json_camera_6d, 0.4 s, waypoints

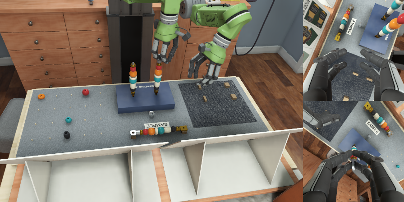R 47 -161 893, -6 70 71, -62 53 -58, 0, tips 18 -8 146, 18 5 146, -18 9 147, -18 -9 147. L 175 -85 911, -43 77 48, -49 -64 59, 31, tips 18 23 147, 18 -23 147, -18 -24 146, -18 24 147. Base. Camera 757, 6 -70 -71
{"right": {"position": [0.047, -0.161, 0.893], "rotation": [0.782, 0.479, -0.398, -0.620, 0.534, -0.575], "gripper": 0.000, "thumb": [0.018, -0.008, 0.146], "index": [0.018, 0.005, 0.146], "middle": [-0.018, 0.009, 0.147], "ring": [-0.018, -0.009, 0.147]}, "left": {"position": [0.175, -0.085, 0.911], "rotation": [-0.761, -0.017, -0.649, -0.490, -0.641, 0.591], "gripper": 0.031, "thumb": [0.018, 0.023, 0.147], "index": [0.018, -0.023, 0.147], "middle": [-0.018, -0.024, 0.146], "ring": [-0.018, 0.024, 0.147]}, "base": [0.000, 0.000, 0.000]}

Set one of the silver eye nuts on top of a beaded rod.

{"right": {"position": [0.037, -0.156, 0.888], "rotation": [0.230, 0.706, -0.670, -0.972, 0.126, -0.201], "gripper": 0.000, "thumb": [0.018, -0.006, 0.145], "index": [0.018, 0.001, 0.145], "middle": [-0.018, 0.002, 0.144], "ring": [-0.018, -0.002, 0.144]}, "left": {"position": [0.175, -0.085, 0.912], "rotation": [-0.759, -0.026, -0.651, -0.487, -0.641, 0.593], "gripper": 0.031, "thumb": [0.018, 0.024, 0.146], "index": [0.018, -0.024, 0.147], "middle": [-0.018, -0.024, 0.146], "ring": [-0.018, 0.025, 0.147]}, "base": [0.001, -0.001, -0.001]}
